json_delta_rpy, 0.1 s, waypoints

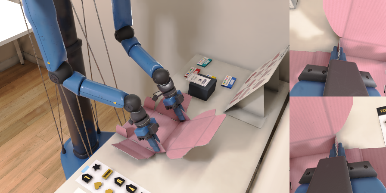R 520 -127 45, 57 0 -82, 0 -100 0, 6. L 518 97 45, 57 0 -82, 0 -100 0, 6. Base. Camera 893 -769 937, -43 64 -64, 83 56 0

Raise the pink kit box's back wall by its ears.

{"right": {"position": {"x": 0.6, "y": 0.2, "z": -0.7}, "rotation": {"roll": 0.1, "pitch": -0.3, "yaw": 0.0}, "grip": 0.24}, "left": {"position": {"x": 0.3, "y": -0.4, "z": -0.6}, "rotation": {"roll": 0.0, "pitch": -0.2, "yaw": 0.0}, "grip": 0.00}, "base": {"forward": -0.1, "left": -0.5, "turn_left": 0.0}}
